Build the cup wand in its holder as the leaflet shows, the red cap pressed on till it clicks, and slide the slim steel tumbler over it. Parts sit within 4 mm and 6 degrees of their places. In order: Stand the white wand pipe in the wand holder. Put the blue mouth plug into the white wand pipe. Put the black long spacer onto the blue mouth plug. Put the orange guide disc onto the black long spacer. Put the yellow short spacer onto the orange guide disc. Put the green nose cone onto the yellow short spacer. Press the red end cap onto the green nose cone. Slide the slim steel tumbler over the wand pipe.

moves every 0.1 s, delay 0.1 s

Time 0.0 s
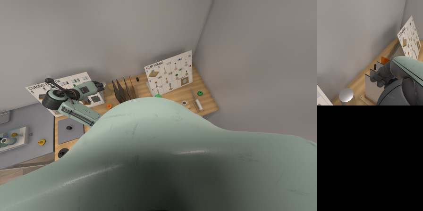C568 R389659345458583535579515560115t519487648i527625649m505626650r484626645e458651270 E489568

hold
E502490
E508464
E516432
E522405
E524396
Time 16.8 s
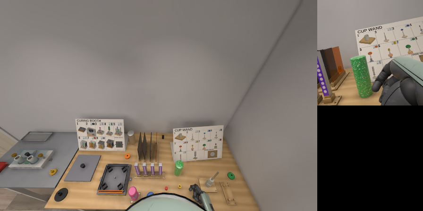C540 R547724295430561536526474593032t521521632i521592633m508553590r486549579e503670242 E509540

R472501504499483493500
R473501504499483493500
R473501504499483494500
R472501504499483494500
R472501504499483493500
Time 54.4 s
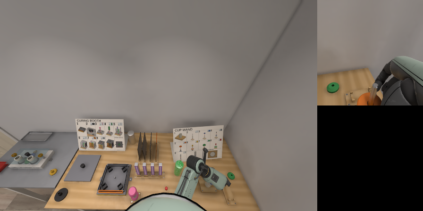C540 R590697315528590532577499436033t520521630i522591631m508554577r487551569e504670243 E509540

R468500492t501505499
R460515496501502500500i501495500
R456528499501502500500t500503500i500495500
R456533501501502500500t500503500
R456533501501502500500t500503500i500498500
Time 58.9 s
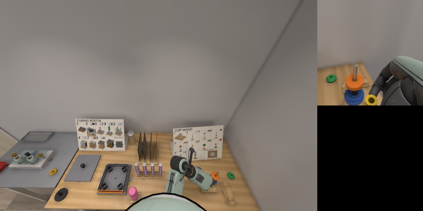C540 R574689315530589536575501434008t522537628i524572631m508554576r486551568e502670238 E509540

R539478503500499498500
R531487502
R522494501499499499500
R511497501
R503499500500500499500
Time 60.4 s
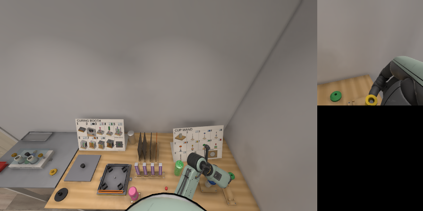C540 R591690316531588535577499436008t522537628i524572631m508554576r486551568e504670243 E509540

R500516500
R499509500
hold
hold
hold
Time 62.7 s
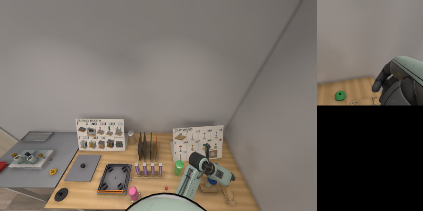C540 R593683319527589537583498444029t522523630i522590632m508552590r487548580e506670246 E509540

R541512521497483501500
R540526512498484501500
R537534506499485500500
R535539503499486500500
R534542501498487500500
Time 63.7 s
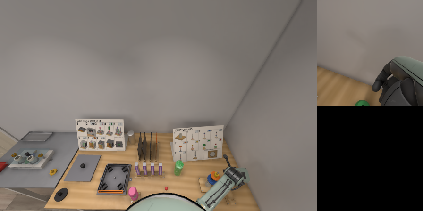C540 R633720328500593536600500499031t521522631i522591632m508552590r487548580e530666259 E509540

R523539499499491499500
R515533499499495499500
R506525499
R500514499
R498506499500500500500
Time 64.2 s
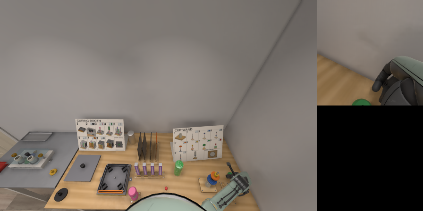C540 R640735328497594535600500508031t521522631i522591632m508552590r487548580e539662261 E509540

hold
hold
R502509507
R503516512
R502516509
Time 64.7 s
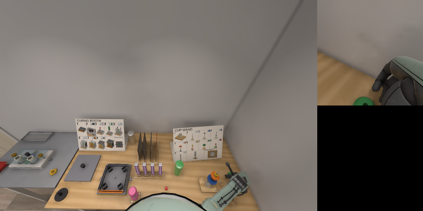C540 R641738330497594535600501508031t521522631i522591632m508552590r487548580e540662263 E509540

R501512503
R500509500
R500507499t500502498i500498499
R500505500t501505498i501495499
R500503500i501495499
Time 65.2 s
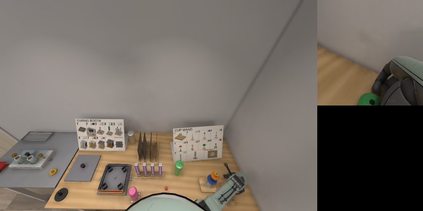C540 R641744331497594535600501508028t522524629i522589631m508552590r487548580e544659265 E509540

hold
Rt500498501
Rt499500501i500497499m500500498r500500499
Rt500503500i501495498m500499496r500500496
R500499500t501505498i501494498
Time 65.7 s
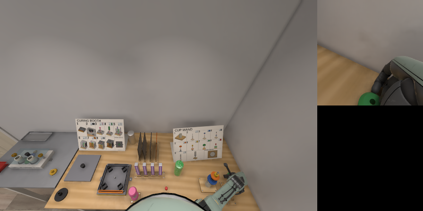C540 R641744331497594535600500508026t522524630i522586630m508552589r487548579e544659265 E509540

R500494500t501506497i501493498m500500496r500500496
R499486500t501507497m500500496r500500497
R496474499m500500496r500500497
R493464498t500506498m500500496r500501497
R488459497500501500500m500500496r500501497
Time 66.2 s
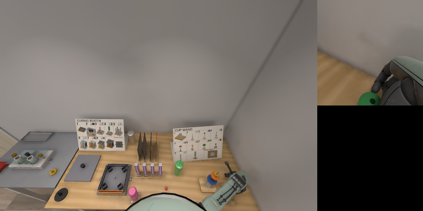C540 R640736331497594535600500508025t522525629i522586631m508552582r487549573e540661264 E509540

R485458496
R483456495500501500500m500500497r500501497
R481453495500501500500
R480452496500501500500m500501498r500501498
R481451495500501501500m500502498r500501498
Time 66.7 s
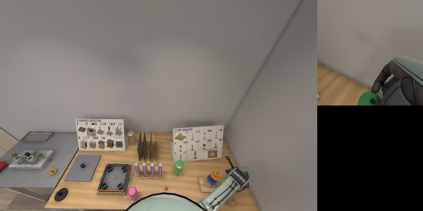C540 R630708328500594535600499504026t522525629i522586631m508552577r487550569e527666257 E509540

R480452494500501501500
R478453494500501501500
R473456493500501501500
R467461491500501501500
R460470489500501501500
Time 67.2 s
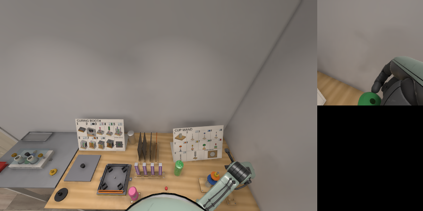C540 R618686324501593536600499502026t522525629i522586631m508554576r487551567e523668255 E509540

R454480488499501501500
R454491488499501501500
R457500489500501501500
R466505491
R476506493500500501500
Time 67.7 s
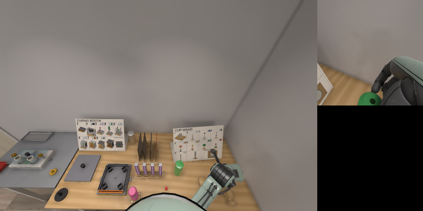C540 R594679317502593536600499499026t522525629i522586631m508554576r487551567e506670244 E509540

R487504496
R495502499
hold
hold
R501505500499500500500
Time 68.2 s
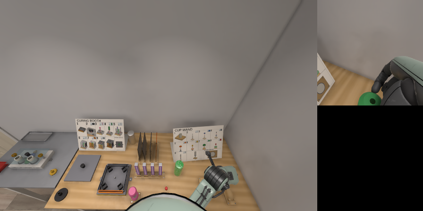C540 R590680316501593536600499499026t522525629i522586631m508554576r487551567e503670242 E509540

R500511500
R500514500499500499500
R500515500
R500515500
R500515500
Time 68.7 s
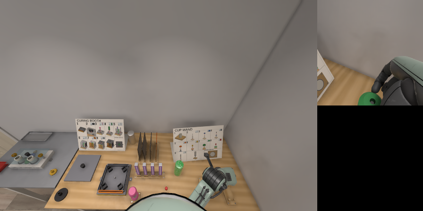C540 R590687316502594534600499499026t522525629i522586631m508554576r487551567e501670240 E509540

R500509500
R500503500
hold
hold
R500500500t499504499i501494498
R500501500t500501500i501498500
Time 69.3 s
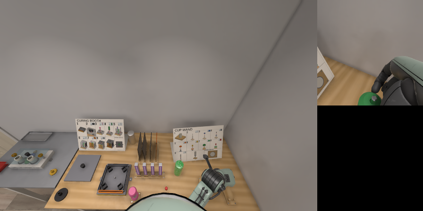C540 R590690316502594534600499499026t522525629i522586631m508554576r487551567e500670239 E509540

Rt500499500i500501500
hold
Rt500498500i499502500
hold
Rt500497501i500503500m500500501r500500501
Rt500499500m500499506r500498506
Ri500502500m500498509
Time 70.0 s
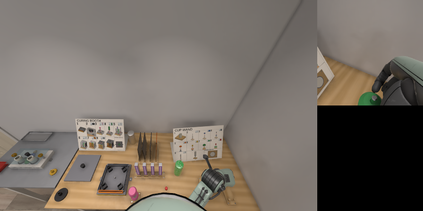C540 R590691316502594534600499499031t522522630i522589631m508554576r487551568e500670239 E509540

R500496497m500498509r500499506
R499490494t500501499i500499500m500500508r500499508
R496483488500498501500t500504499i500496500
R491478482500494501500t500508499i500495499m500501503
R485483480501489501500t500504500i500495500
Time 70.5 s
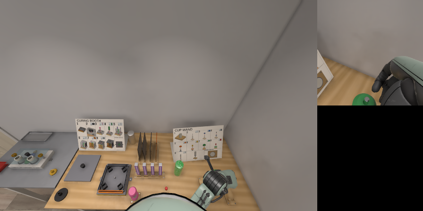C540 R589685312500594535600499501027t522524629i522588631m508552589r487548579e499670239 E509540

R479492481501485501500t500503500i501495500
R476498483500483501500t500502500i500495500
R475501486500482502500i500497500
R476505489501481502500t500503500
R477508491501482502500t500499500i500499500
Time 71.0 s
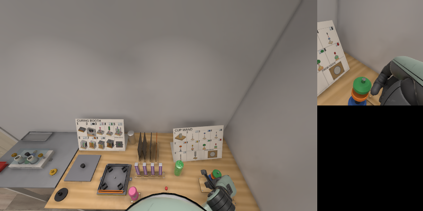C540 R577682303488593534595501531018t522530629i523581630m508553589r487548580e489669235 E509540

R477510494501482502500t500501499i500496499m500500498r500500498
R476512496501482502500t500501500i500499500m500500501r500500499
R476515499501482502500t500501500i500499500m500500501
R476518501501482502500t500501500i500502500m500500501r500500501
R477520503501482502500t500501500
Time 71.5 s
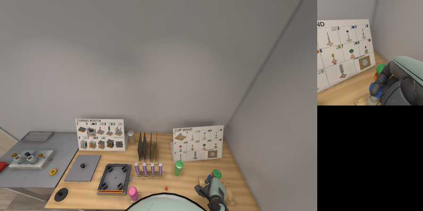C540 R563689300475592529579502562016t522531629i523579630m508553590r487548579e481668234 E509540

R478521504501482502500i500501500
R477522505501483502500
R477522505501483502500
R476522505501482501500
R477522505501482501500
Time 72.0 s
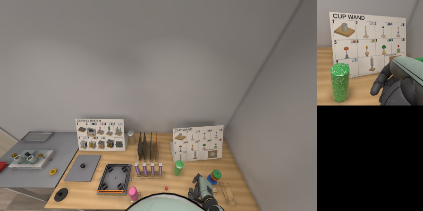C540 R549701302464591520553503585015t522532629i523581630m508553590r487548580e479667233 E509540

R477522505501482502500
R477522506501482502500
R477522506501483501500
R476521505501483501500
R476521505501482502500
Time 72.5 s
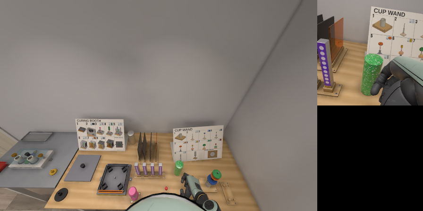C540 R536713305457590508521502598015t522532629i523581630m508553590r487548580e481668232 E509540

R477522506501482502500
R477522506501482502500
R476522506501483501500
R478523505501484501500
R481525504501486501500
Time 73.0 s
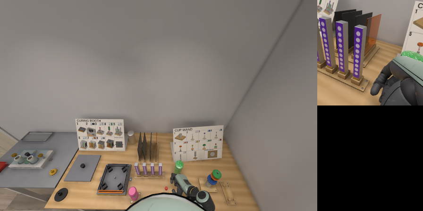C540 R522725307454589493487501599015t522532629i523581630m508553590r487548580e487669231 E509540

R487523503501491501500
R495520502
R499513500500499500500
R500505500500500500500
R500500500
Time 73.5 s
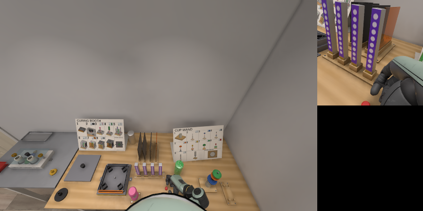C540 R518735308454588488475500597015t522532629i523581630m508553590r487548580e491669232 E509540

hold
R500500500
R495506502
R489514505
R489516504t500504500i500496500
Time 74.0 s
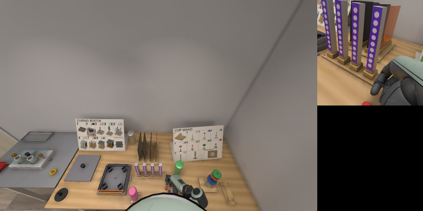C540 R516737309454588488476500597015t522532629i523581630m508553590r487548580e491669232 E509540

R495514502t500505500i500495500
R499511501
R500510500i501495500
R501507500t500501500i501495500
Rt500501500i501495500
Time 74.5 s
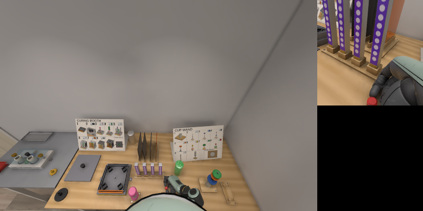C540 R514744310454588488476500597007t522537629i524575631m508553590r487548580e492669232 E509540

Rt500498500i500500499
Rt500501499i500499499m500500498r500500498
R500501500t500504498i500497498m500499496r500500496
Rt501505498
R500500500t501505498i501495498m500500496r500500496
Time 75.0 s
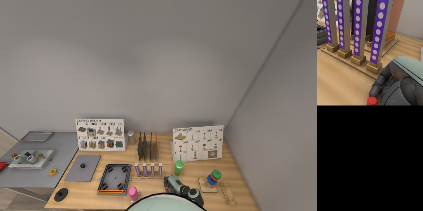C540 R514745310454588489476500597006t522538628i524573630m508552586r487548576e492669232 E509540

R500495500m500500496r500500497
R500487500m500500496r500500497
R504476497500502500500m500500496r500501497
R510467494500506500500t500505499m500500496r500501497
R518460489500510500500i500495499m500500496r500501497
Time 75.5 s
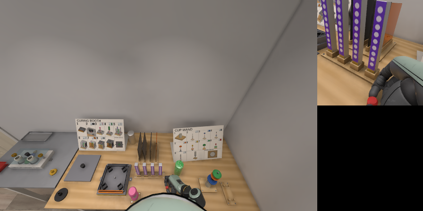C540 R515737309454588490478500598005t523538628i524572630m508552581r487549572e491669231 E509540

R524456486500514501500
R527455484500516501500i501494498m500501498r500501498
R528455484499516500500
R528455483499516500500
R528456483499515501500m500501499r500501499
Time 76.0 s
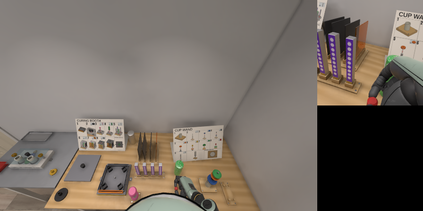C540 R529712302454589504506499600005t522538628i524572631m508553577r487550568e482668231 E509540

R528456484499515501500
R528455485500516501500
R531457487500517500500
R534460491499518500500
R537465497499518501500
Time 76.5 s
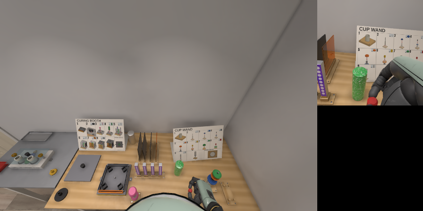C540 R545688294457588518537498593006t522538628i524572631m508554576r487551568e482668238 E509540

R539472503500518501500
R541480511500519500500
R543488517500519500500
R543496523500518500500
R544503528500518499500
